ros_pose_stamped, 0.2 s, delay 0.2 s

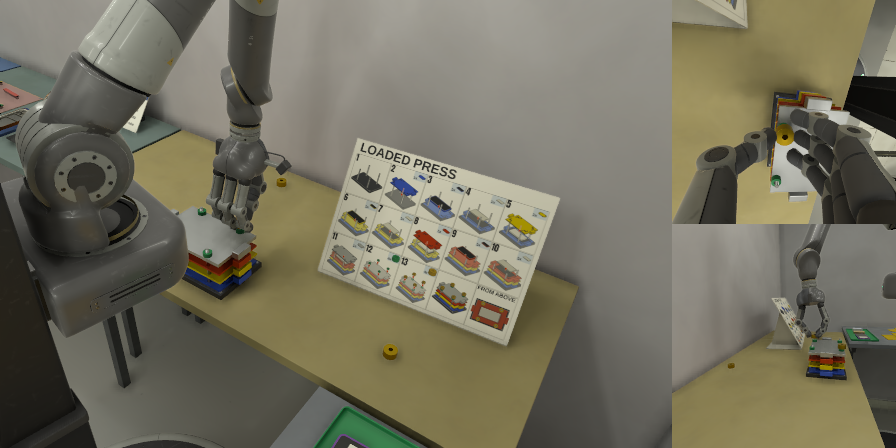R 399 132 129, -11 -3 -99, -95 -30 11, 22, tips 0 -22 176, 30 16 177, 0 23 179, -30 15 177. Base. Camera -145 -646 794, 60 55 -58, 71 -70 7
pose: {position: {x: 0.3991, y: 0.1321, z: 0.1290}, orientation: {x: 0.807, y: -0.588, z: -0.036, w: 0.044}}
gripper: {position: 0.0220}
thumb: {thumb_x: 0.0000, thumb_y: -0.0221, thumb_z: 0.1762}
index: {index_x: 0.0303, index_y: 0.0163, index_z: 0.1770}
middle: {middle_x: 0.0000, middle_y: 0.0233, middle_z: 0.1793}
ring: {ring_x: -0.0303, ring_y: 0.0155, ring_z: 0.1771}
base: {forward: 0.0000, left: 0.0000, turn_left: 0.000}

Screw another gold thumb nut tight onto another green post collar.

pose: {position: {x: 0.3992, y: 0.1322, z: 0.1249}, orientation: {x: 0.807, y: -0.588, z: -0.035, w: 0.044}}
gripper: {position: 0.0072}
thumb: {thumb_x: 0.0000, thumb_y: -0.0195, thumb_z: 0.1750}
index: {index_x: 0.0303, index_y: 0.0181, index_z: 0.1770}
middle: {middle_x: 0.0000, middle_y: 0.0149, middle_z: 0.1764}
ring: {ring_x: -0.0303, ring_y: 0.0172, ring_z: 0.1771}
base: {forward: -0.0001, left: 0.0000, turn_left: 0.000}
